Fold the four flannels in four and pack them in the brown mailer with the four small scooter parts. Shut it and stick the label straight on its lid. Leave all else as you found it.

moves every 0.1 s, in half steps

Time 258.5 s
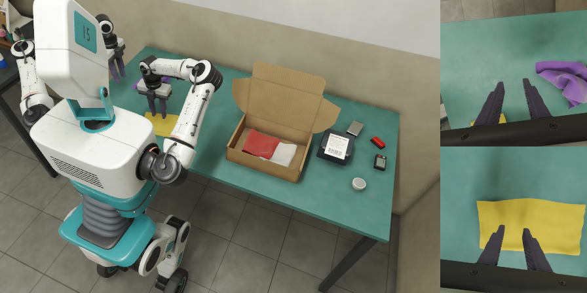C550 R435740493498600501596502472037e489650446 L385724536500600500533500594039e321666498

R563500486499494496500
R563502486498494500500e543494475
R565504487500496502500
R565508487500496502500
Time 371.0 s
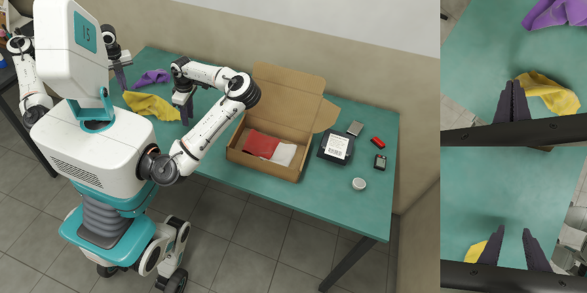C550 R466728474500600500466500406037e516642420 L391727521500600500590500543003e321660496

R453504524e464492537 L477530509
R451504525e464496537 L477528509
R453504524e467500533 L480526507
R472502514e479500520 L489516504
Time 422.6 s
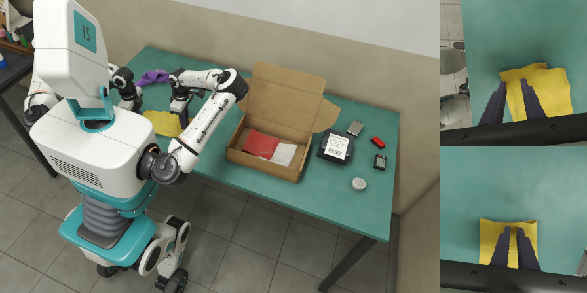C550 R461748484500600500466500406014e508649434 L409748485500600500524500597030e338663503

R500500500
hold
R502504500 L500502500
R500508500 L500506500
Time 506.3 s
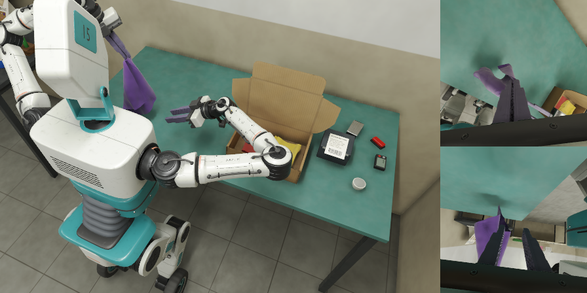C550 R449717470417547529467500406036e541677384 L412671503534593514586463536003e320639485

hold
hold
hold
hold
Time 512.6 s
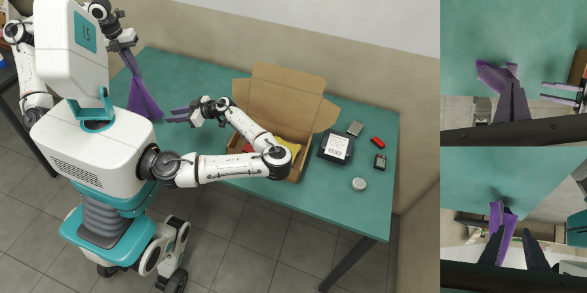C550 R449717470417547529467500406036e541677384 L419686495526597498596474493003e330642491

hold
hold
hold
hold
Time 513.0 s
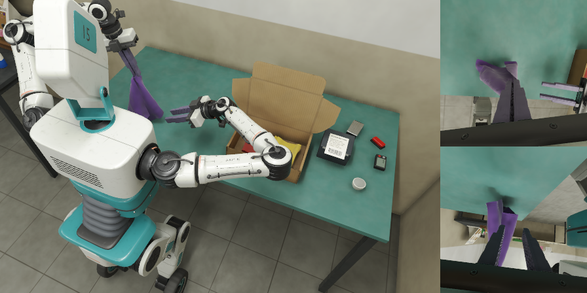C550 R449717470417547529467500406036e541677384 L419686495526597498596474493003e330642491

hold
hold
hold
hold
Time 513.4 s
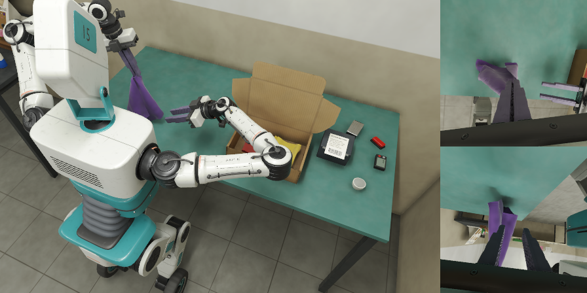C550 R449717470417547529467500406036e541677384 L419686495526597498596474493003e330642491

hold
hold
hold
hold
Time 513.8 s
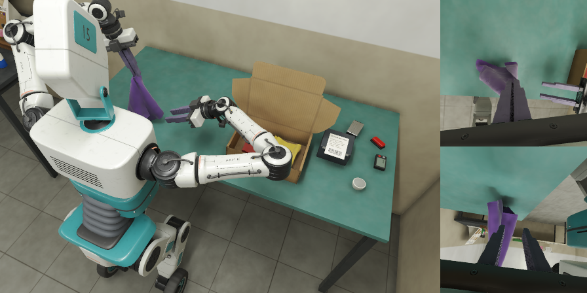C550 R449717470417547529467500406036e541677384 L419686495526597498596474493003e330642491

hold
hold
hold
hold
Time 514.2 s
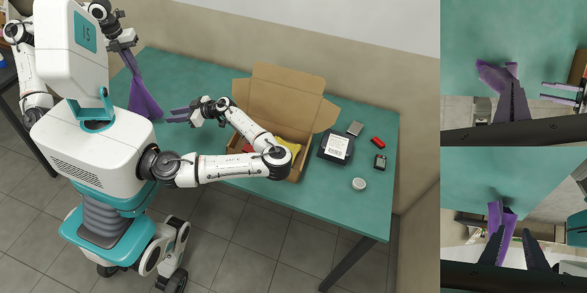C550 R449717470417547529467500406036e541677384 L419686495526597498596474493003e330642491

hold
hold
L500516500
L498530501
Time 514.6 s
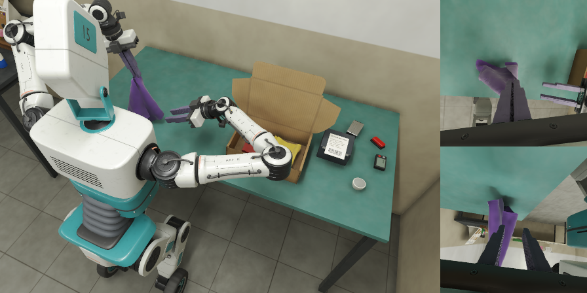C550 R449717470417547529467500406036e541677384 L419688495526597498596474493003e330642492

L498536501
L496536501
L493534502e487510501
L493532504
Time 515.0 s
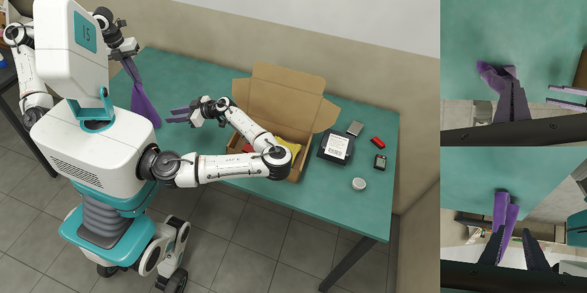C550 R449717470417547529467500406036e541677384 L418696495526597498596474493003e328646493

L490530506
L490530506
L490528506
L490528506
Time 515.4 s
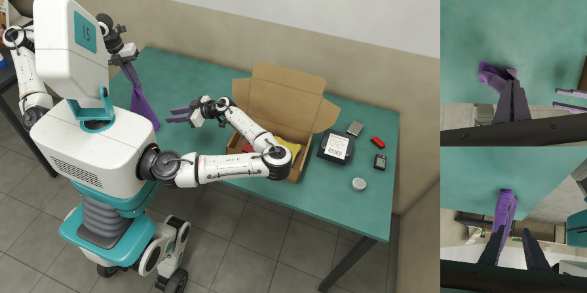C550 R449717470417547529467500406036e541677384 L416702497526597498596474493003e325649493

L486526507
L483524510
L478522513
L475522517e477512494
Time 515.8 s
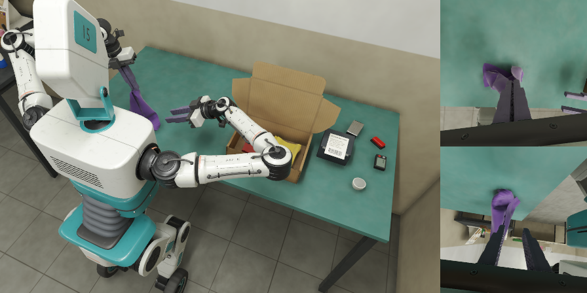C550 R449717470417547529467500406036e541677384 L412707499526597498596474493003e321653494

L473520518
L471520520
L468522521
L468522521
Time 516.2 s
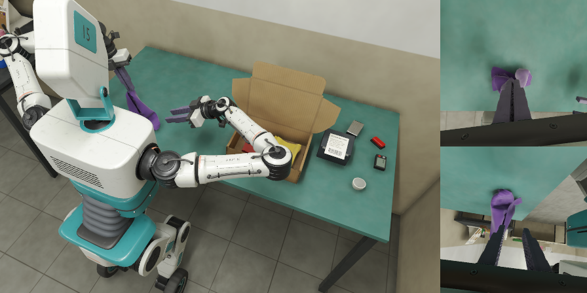C550 R449717470417547529467500406036e541677384 L406712504526597498596474493003e316657492

L469522519
L471522520
L473522518501496502500
L475524519501492504500
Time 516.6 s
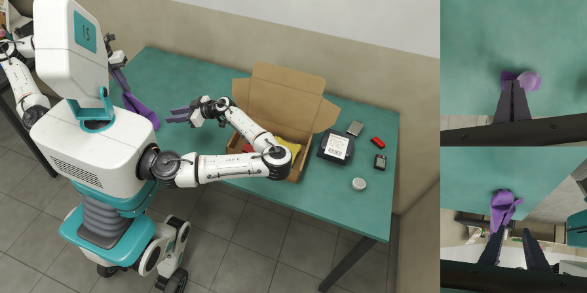C550 R449717470417547529467500406036e541677384 L400717508525597499597475495003e311661491

L475526517501490504500
L475526519500490502500e486504490
L475526517500490502500e489508493
L477524517501490504500e489510495
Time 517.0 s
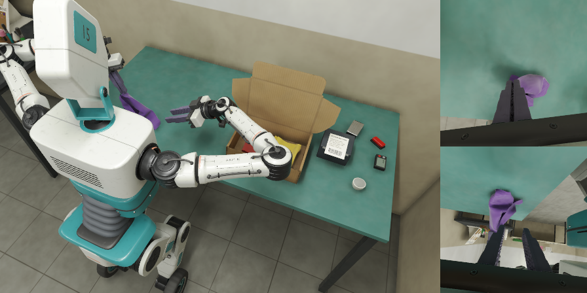C550 R449717470417547529467500406036e541677384 L394723512523597500597477502003e307663489

L475528517501490504500e491510496
L475528517499490504500
L475528517499490504500
L477528517501490504500
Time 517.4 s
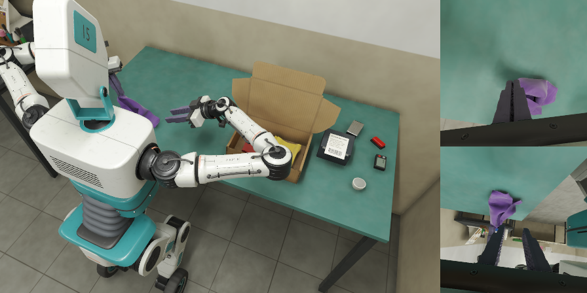C550 R449717470417547529467500406036e541677384 L389729515520598501597480509003e305665488

L477528517501490504500
L478530515500490502500
L479530518500490502500
L480528516501492504500
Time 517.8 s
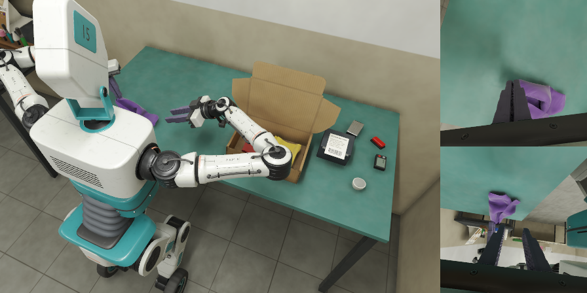C550 R449717470417547529467500406036e541677384 L384735519518598503597482517003e303668487

L487516509
L495506503500498500500
hold
hold
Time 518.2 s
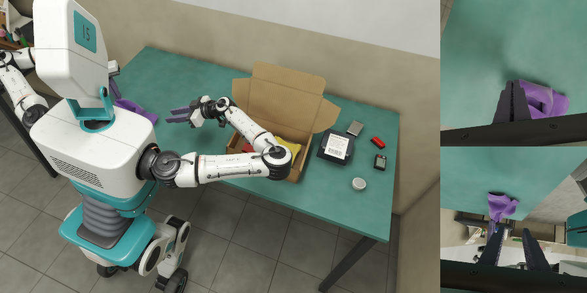C550 R449717470417547529467500406036e541677384 L383737520517598503597482518003e303669487

hold
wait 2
R490508506491512496500
R481514512481522491500
R476514513480526491500
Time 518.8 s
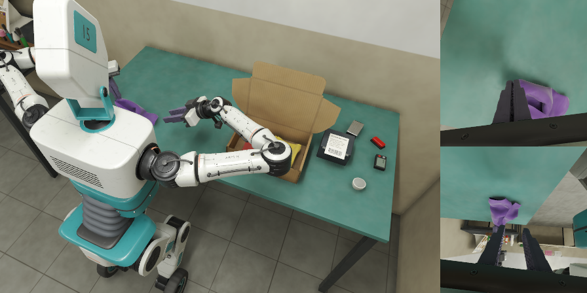C550 R446719472422553534457494410036e540674386 L383737520517598503597482518003e303669487

R478516513480526491500e489446530
R479516511480526491500
R479516511480526491500
R477516511480526491500
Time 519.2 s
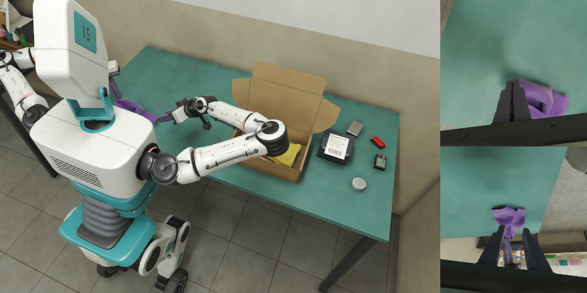C550 R442722474433563539440484422036e537661394 L383737520517598503597482518003e303669487

R479516511480526491500e460418548
R479516509479526493500e452422548 L500500500
R479516509479528493500e443424548
R479516509480528491500e437428549
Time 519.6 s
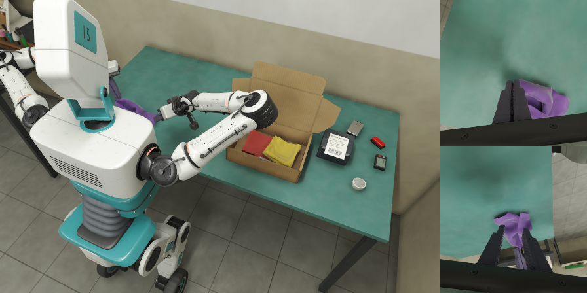C550 R437726476445573540425478438036e526644404 L383737520517598503597482518003e303669487

R479514509480526491500e435438548
R479514509479526493500
R479516509479528493500
R479516509480528491500
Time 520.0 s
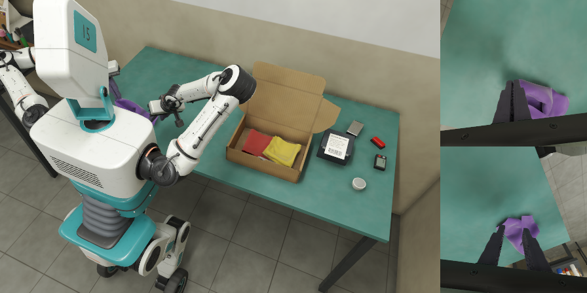C550 R432730478458583538413475458036e511631414 L383737520517598503597482518003e303669487

R480514507480526491500
R480514507479526493500
R478514507479526493500
R478514507480526491500
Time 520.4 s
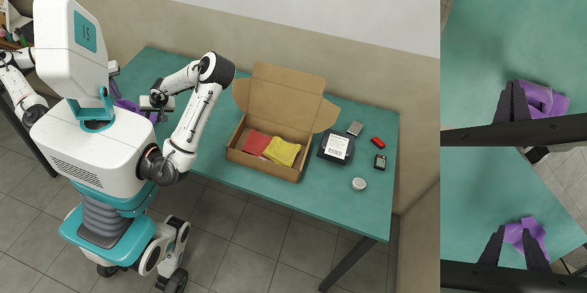C550 R428733480471590531405476480036e497626422 L383737520517598503597482518003e303669487

R478514507480526491500
R478514507480526491500
R478514505480524491500
R478514505481524491500
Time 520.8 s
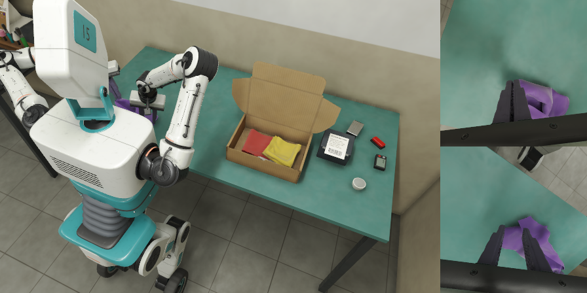C550 R423736481483596521402482503036e485627430 L383737520517598503597482518003e303669487

R478514505481526491500
R478514505479526493500
R478514505479526493500
R478514505481526491500
